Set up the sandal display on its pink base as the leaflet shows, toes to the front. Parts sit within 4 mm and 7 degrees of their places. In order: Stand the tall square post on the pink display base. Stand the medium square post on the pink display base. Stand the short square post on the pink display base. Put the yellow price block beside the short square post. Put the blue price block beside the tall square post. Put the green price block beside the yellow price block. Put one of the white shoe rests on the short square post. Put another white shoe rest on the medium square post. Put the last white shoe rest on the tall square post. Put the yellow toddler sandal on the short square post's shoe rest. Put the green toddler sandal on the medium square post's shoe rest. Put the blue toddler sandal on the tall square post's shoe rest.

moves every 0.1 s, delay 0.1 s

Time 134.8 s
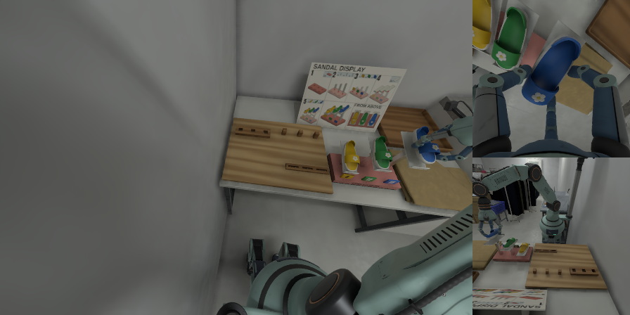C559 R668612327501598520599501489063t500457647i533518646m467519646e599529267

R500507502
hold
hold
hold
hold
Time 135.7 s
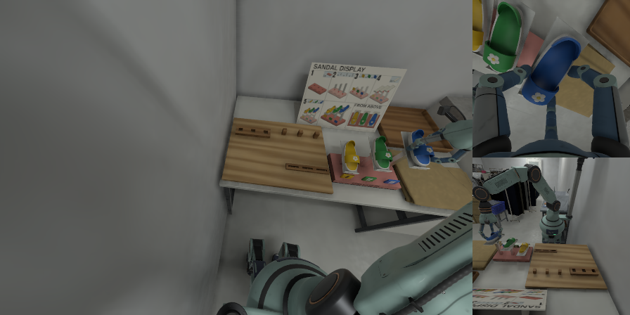C559 R668616328501598520599501487063t500457647i533518646m467519646e600531268

R500504501
hold
hold
hold
R500501499t500506499i498497499m503495499
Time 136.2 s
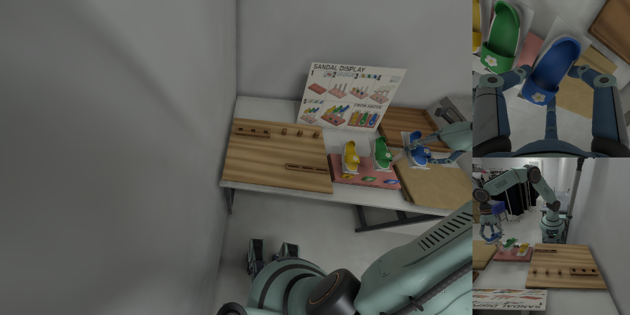C559 R668617328501598520599502487063t500457647i533518646m467519646e600531268

Rt500499500i499500500m501500500
R501500500t500498500i502501500m498501500
R501499501t500496500i504502500m496502500
R500499500t500491500i512507500m488506500
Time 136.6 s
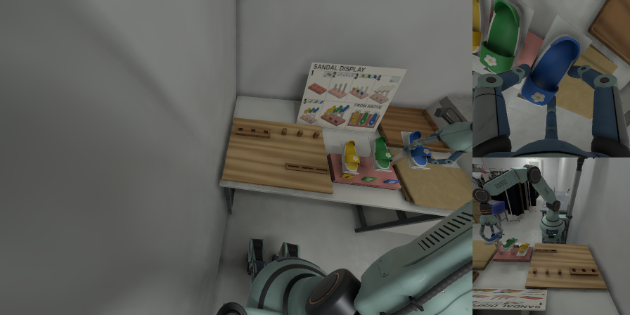C559 R669617328501598520599502487068t500454647i534519646m465521647e600531268

Rt500485500i515509500m484509500
R500495499t500491500m488507500
R500489498t500497500
R499481496
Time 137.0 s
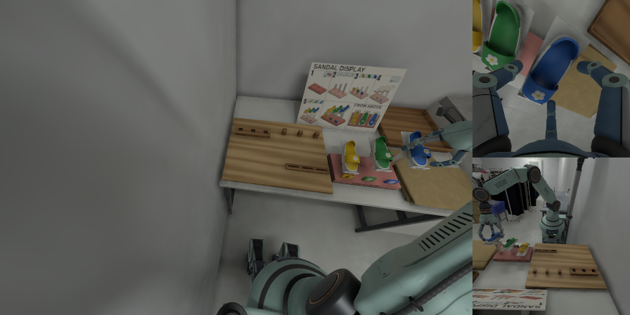C559 R669615327501598520599501487098t500442647i548527646m451528647e600530267

R498476494501500499500i501501500
R496476493502500496500
R493478491503501493500
R488477488504501489500
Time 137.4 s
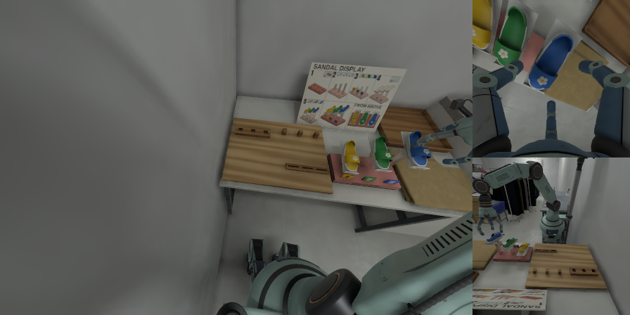C559 R667605324507597523599496486098t500443647i549528646m451529647e593523263

R483477485505501486500
R480478483506502485500
R479481482506502485500
R481483483505501487500
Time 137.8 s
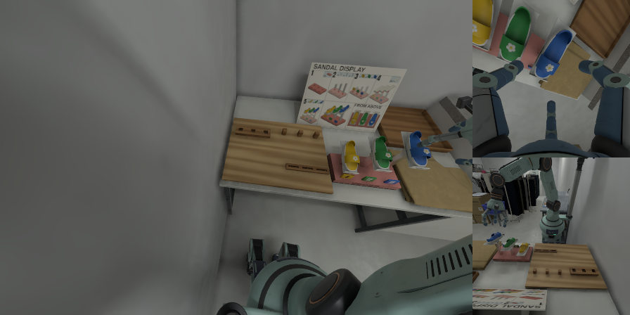C559 R659595317529590531595476483098t500443647i549528646m451529647e574511252

R484486486504501489500
R488489490503501493500
R492492493501501497500
R497496497500500499500
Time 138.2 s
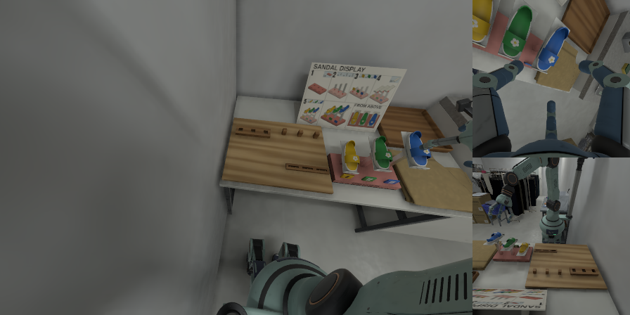C559 R654590313539585535592466480098t500443647i549528646m451529647e564506245

hold
R500499500
hold
R500500500
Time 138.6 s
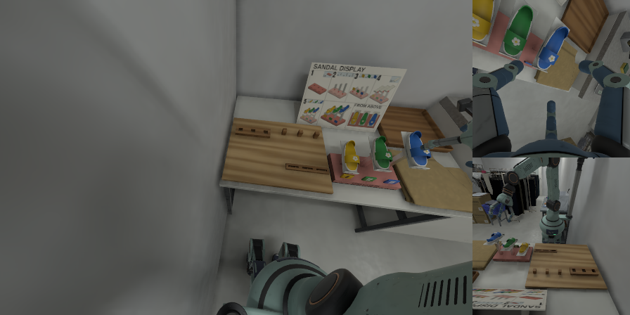C559 R654590312540585535592465481098t500443647i549528646m451529647e563506244

hold
hold
hold
hold
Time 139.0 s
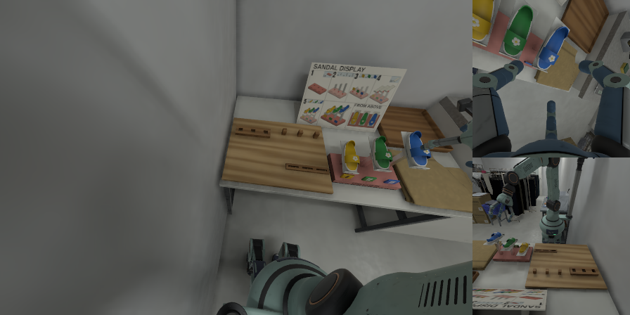C559 R654590312540585535592465481098t500443647i549528646m451529647e563506244

hold
hold
hold
hold
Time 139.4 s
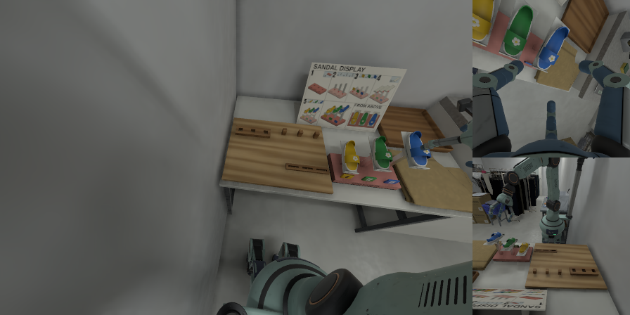C559 R654590312540585535592465481098t500443647i549528646m451529647e563506244

done
